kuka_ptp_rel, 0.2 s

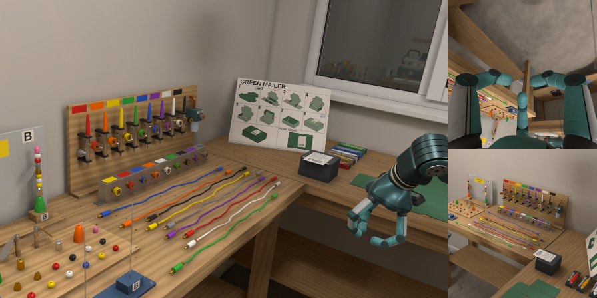R joints -34 -1 112 -42 -109 -71, 393 116 964, 29 11 -95, -14 99 7, 31, tips 0 -27 137, 20 11 136, -20 11 136. Torso joints 836. Base. Camera 522 961 1403, 22 -92 -32, -96 -27 10

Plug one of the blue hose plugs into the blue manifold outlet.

PTP_REL {A1 0.18, A2 0.14, A3 -0.23, A4 0.08, A5 0.13, A6 -0.09}
GRIP(31.0)
SET_thumb({thumb_x 0.0, thumb_y 8.0, thumb_z -3.1})
SET_index({index_x 3.6, index_y 1.8, index_z 1.1})
SET_middle({middle_x -3.6, middle_y 2.8, middle_z 1.1})
SET_base({forward 2.1, left 0.0, turn_left -0.03})
